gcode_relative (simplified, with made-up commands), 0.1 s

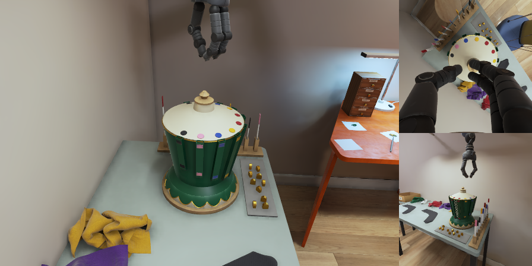R 798 8 436, 0 0 -100, -98 20 0, 13, tips 0 -18 176, 15 17 178, -15 17 178. Base. Camera 371 604 619, 51 -69 -52, -79 -61 3

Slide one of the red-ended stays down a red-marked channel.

G91 G1 X3.5 Y-4.8 Z-4.7 A0.0 B0.0 C0.0 S13.2
